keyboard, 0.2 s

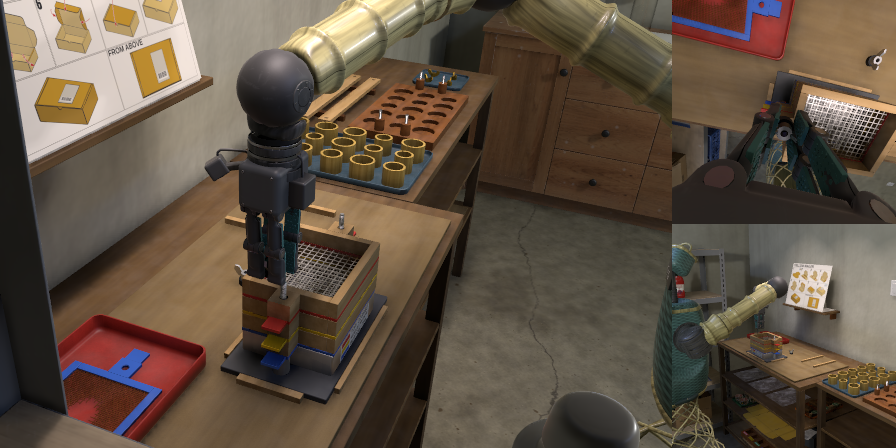R -51 481 774, 1 100 0, 42 -1 91, 20. Base. Camera 675, 3 48 88, 100 -6 0

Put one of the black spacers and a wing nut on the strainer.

> d7 f2 s3 x20
